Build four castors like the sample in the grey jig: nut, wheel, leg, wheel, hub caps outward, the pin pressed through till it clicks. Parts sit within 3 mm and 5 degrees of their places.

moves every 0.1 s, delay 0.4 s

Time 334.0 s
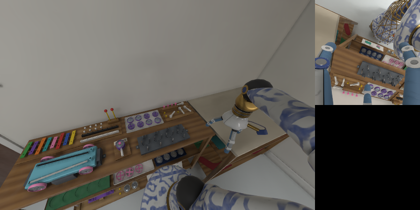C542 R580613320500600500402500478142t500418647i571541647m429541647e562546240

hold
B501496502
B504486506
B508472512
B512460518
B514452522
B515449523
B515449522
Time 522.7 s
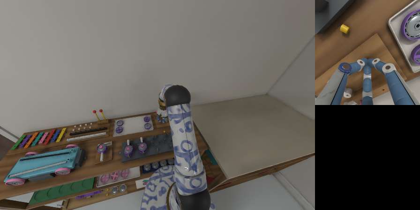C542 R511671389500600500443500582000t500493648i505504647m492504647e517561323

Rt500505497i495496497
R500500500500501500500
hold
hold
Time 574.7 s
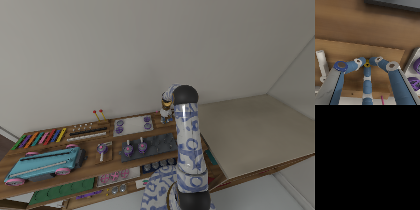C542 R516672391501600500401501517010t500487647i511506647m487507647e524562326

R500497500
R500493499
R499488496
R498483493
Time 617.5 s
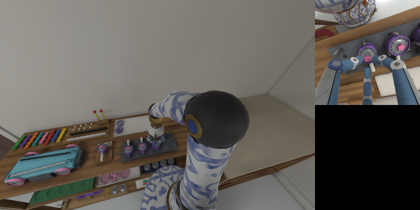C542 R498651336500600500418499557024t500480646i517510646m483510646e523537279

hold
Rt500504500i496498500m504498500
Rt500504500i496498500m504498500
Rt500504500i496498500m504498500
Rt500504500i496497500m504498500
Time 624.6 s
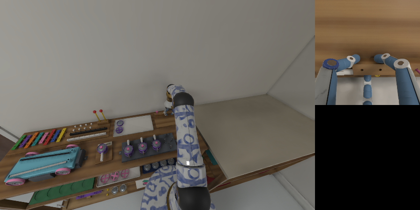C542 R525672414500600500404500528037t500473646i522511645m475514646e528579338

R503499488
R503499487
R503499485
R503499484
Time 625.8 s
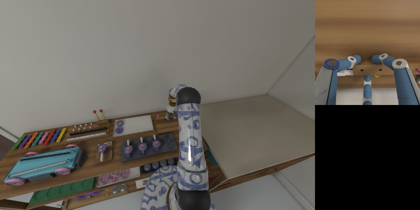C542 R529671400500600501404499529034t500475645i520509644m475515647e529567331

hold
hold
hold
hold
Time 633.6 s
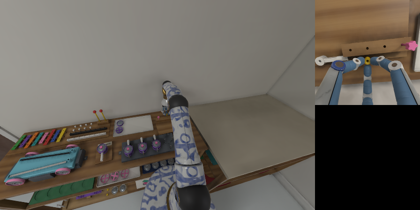C542 R520665407505598481407511536011t500485646i513508646m491505644e523584341

R507503466507497501500
R506511472505497501500i497497499
R504516480504498501500
R502517489502499501500
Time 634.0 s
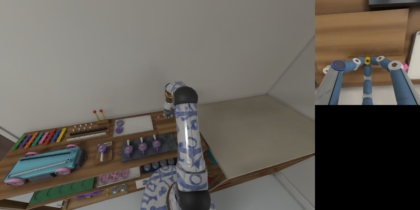C542 R523663394502600492406504533011t500485646i513507646m491505644e526565329

R501514495
R501511498
R500507499
hold
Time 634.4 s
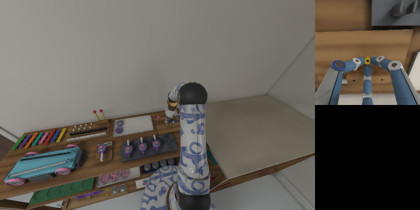C542 R525668384500600500404500530011t500485646i513508646m491505644e528556319

R500501500
hold
hold
Rt500502499i497497498
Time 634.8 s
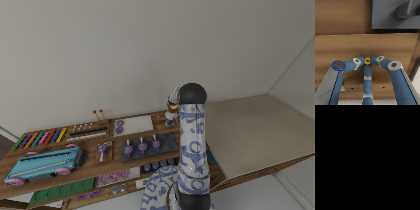C542 R526672383500600500404500530011t500485646i513508646m491505644e528557321

R500500500t500501500i499499500
Rt500499500i501500500m499500500
Rt500499500i502501500m499501500
R501500499t500498500i502501500m498501500
R501500498t500497500i502501500m497502500
R500500497t500497500i503501500m496502501
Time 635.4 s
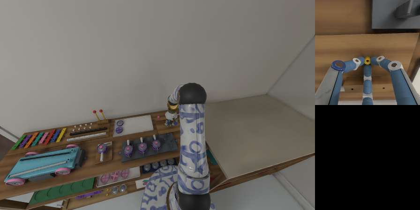C542 R526672383500600500404500530011t500485646i513508646m491505644e528557321

R500500497t500497500i503501500m495503502
Rm495503502
R501500499m495502501
Rm497502501
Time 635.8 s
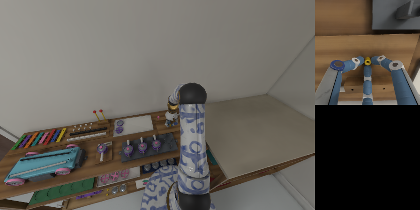C542 R526672382500600500404500530016t500482646i515509646m490506644e528557321

Rm498501501
Rt500502500i498499500m501499501
R499500500t500505500i496498500m504498500
Rm505497500
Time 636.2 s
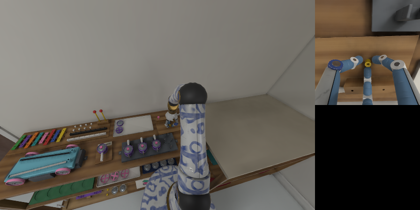C542 R526672381500600500404500530024t500479646i518510646m484509646e528556320

Rt500505500i496497500m505497500
Rt500505500i496497500m505497500
Rt500505500i496497500m505497500
Rt500501500i498499500m503498500
Rt500503498i495498497m505497497
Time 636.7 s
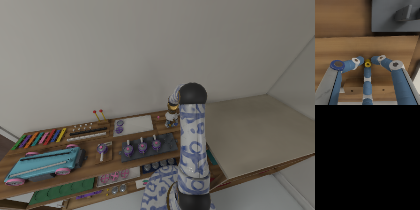C542 R526672381500600500404500530018t500483646i515509647m486508647e528556320

hold
hold
hold
hold
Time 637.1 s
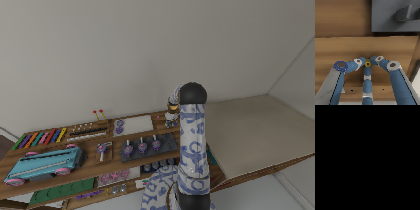C542 R526672381500600500404500530011t500487647i513507647m489507648e528556320

R500497500
R500493499
R499487497
R499482493
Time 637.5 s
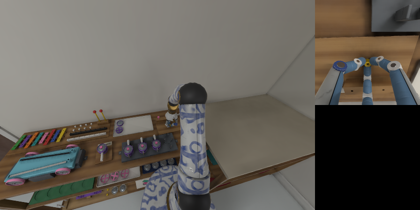C542 R526672381500600500404500530010t500487646i512507646m489506647e528556320

R498479485i497497499
R497477477
R495478466
R494481456
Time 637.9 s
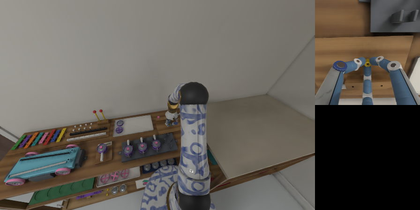C542 R525668380500600500404500530010t500487646i512507646m489506647e528555318

R493486452
R493491452i495498498
R494496456499500499500
R495500461
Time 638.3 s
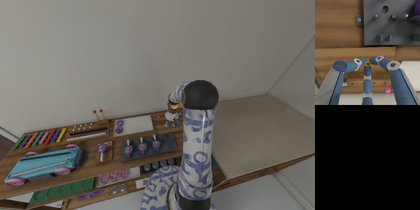C542 R524659368500600501405500530010t500487646i513506647m490506647e528547307

R496503472
R497504482
R499503492
R500501498
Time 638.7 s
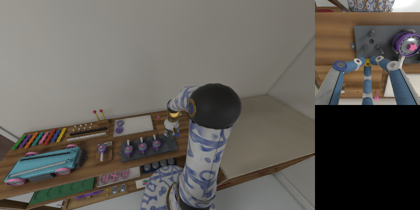C542 R521656348500600501405500530010t500487646i512507647m489506647e527539289

R500500500
hold
R500502500
R500510500
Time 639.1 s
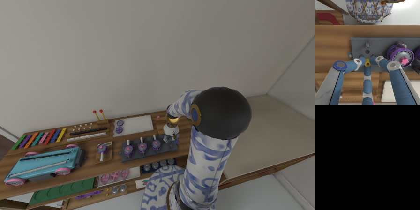C542 R520657341500600500405500530010t500487646i512507647m489506647e527538283

R501519500
R501522500
R500521500
R500517500
R500512500
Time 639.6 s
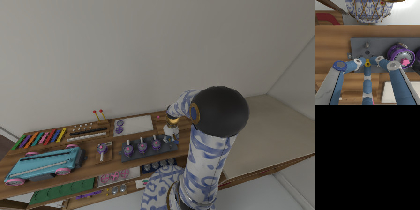C542 R520659341500600500405500530010t500487646i512507647m489506647e527538285

R500507500
R500504500
R500502500
Ri496497497m503498498
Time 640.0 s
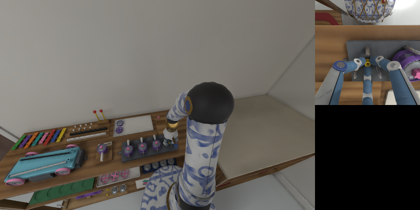C542 R520668341500600500405500530010t500487646i512507647m489506647e527540293

hold
hold
R500500500t500501499i498499499m502499499
R500501500t500501500i500500501m501500500
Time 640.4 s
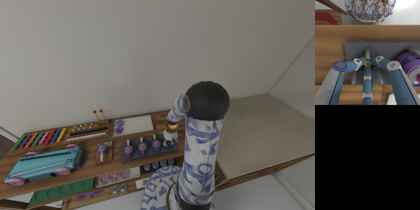C542 R520671341500600500405500530010t500487646i512507647m489506647e526541295

Rt500499500i501501500m499501500
Rt500498500i501501500m498501500
R500500500t500497500i502501500m498501500
R500498500t500497500i503502500m497502500
